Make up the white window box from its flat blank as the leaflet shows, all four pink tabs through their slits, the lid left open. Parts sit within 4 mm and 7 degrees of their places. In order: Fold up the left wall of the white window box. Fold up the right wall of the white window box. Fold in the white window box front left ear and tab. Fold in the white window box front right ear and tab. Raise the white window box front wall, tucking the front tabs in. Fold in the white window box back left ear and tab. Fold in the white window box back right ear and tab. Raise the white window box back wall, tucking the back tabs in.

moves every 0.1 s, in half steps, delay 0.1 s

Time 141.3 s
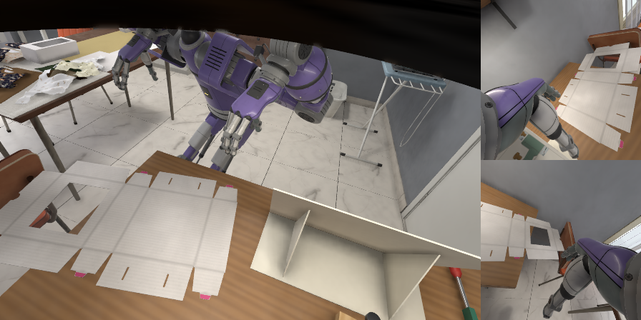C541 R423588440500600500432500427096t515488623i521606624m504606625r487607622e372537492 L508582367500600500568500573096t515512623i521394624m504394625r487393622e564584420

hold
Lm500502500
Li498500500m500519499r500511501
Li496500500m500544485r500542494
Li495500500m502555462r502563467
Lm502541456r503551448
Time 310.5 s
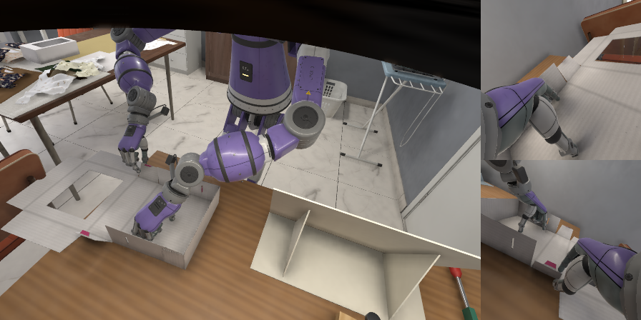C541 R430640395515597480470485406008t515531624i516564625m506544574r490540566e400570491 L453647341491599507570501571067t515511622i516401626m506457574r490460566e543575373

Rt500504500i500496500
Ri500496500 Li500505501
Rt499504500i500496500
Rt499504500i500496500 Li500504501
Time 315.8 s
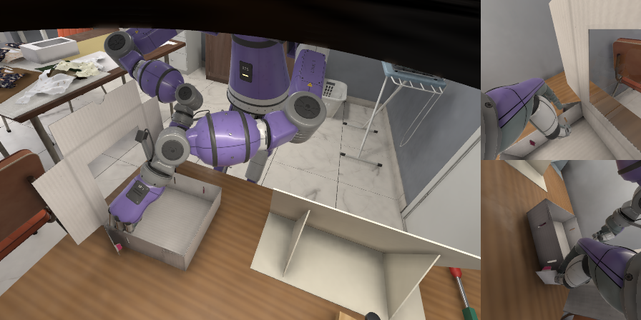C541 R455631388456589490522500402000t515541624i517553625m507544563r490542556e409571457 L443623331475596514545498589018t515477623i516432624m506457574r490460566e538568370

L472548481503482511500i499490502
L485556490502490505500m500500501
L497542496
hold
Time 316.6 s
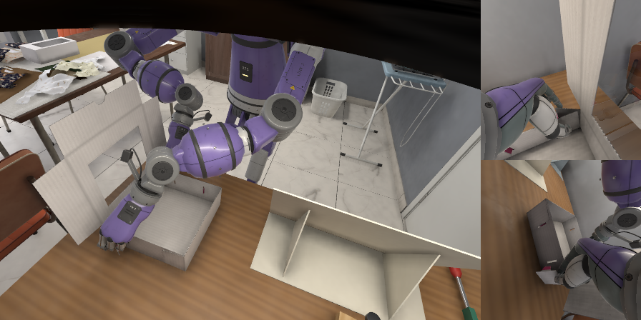C541 R455631388456589490522500402000t515541624i517553625m507544563r490542556e409571457 L437633327466593513532498595023t515480624i515426626m506456574r490460566e528573375

hold
hold
L498502499
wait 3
R500504500 L508502506500502500500
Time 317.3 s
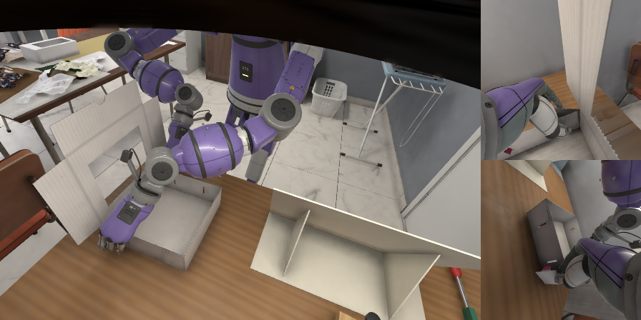C541 R455631388456589490522500402000t515541624i517553625m507544563r490542556e409571457 L437633327466593513532498595023t515480624i515426626m506456574r490460566e528573376

L515500515499504502500e528502490
L516500517
R500504500 L510500515
L507502513
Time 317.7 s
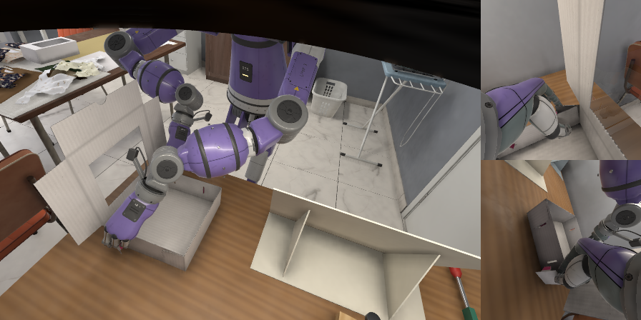C541 R455631388456589490522500402000t515541624i517553625m507544563r490542556e409571457 L439633329466593513534499594023t515480624i515426626m506456574r490460566e532573374

L504502509
L504500509
L504502509
L502500508
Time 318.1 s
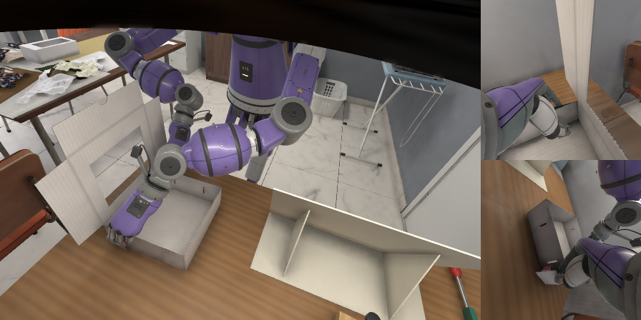C541 R456632388456589490522500402000t515541624i517553625m507544563r490542556e409571457 L440633331466593513534499594024t515480624i515426626m506456574r490460566e535574374

L503502506
L503500506
L503502506
hold
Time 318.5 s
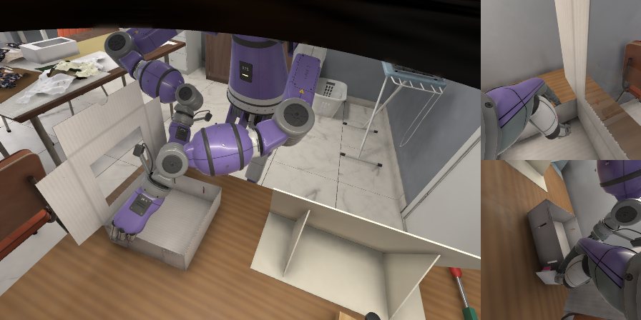C541 R456632388456589490522500403000t515541624i517553625m507544563r490542556e409571457 L441633333466593513534499594024t515480624i515426626m506456574r490460566e536575374

Li500502499
L499500502i500503499
hold
Rt502508497i501493497m500501499r500501500 Li500504499
Rt500503499i500498499m500501500 Lr500500499
R500500500t500499500i500501500m500499500r500499500
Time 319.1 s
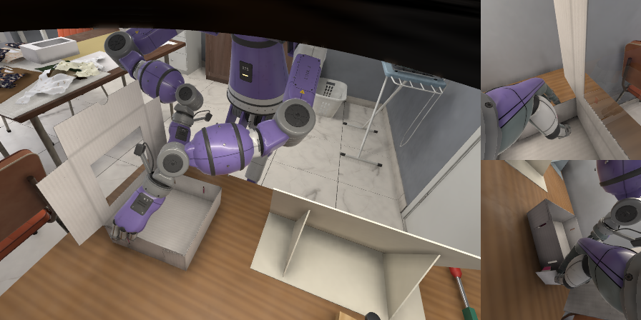C541 R456632388456589490522500402000t515541624i517553625m507544563r490542556e409571457 L441633333466593513534499594025t515480624i515425625m506456574r490460566e537575374

R499496502t500498500i500501500m500499501r500499500 Li500505500
R501490503t500498500i500502500
R501480503t500498500i500502500 L499500497i500501500
R501472503500502500500t500494500i499506500m500500501r500500502 L498500492i500499500
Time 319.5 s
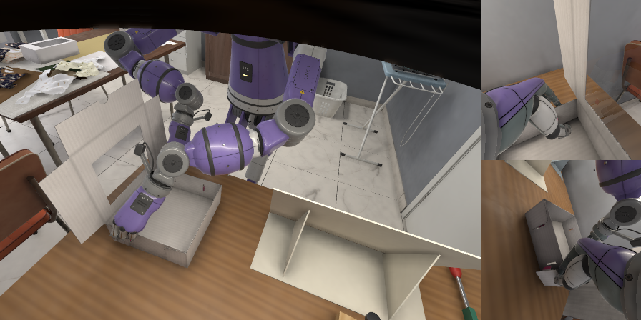C541 R456631389456589490522500402000t515539624i517555625m507544564r490542556e409571457 L441633334466593514534499594023t515480624i515429625m507456574r490460566e537575374

R500472500499510497500t500488500i499512500m500499505r500499505 Li500498500
R501480494497518494500t500484500i499516500m500500504r500499507
R503488490496524491500t500487500m500498505r500498506
R501494489494526490500i499507500m500500506r500499505
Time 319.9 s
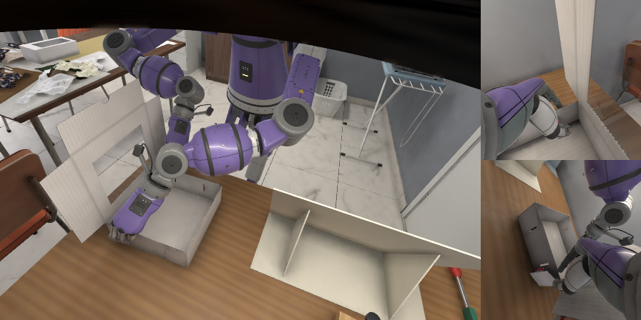C541 R456626389457590491518499402007t515531624i516563625m507543567r490541559e409570456 L440633332466593514534499594023t515480624i515428625m507456574r490460566e536574374

R500496491493526492500e513510489
R500498491492526494500
R501498489492524494500
R500500491492524494500m499501501r500500501
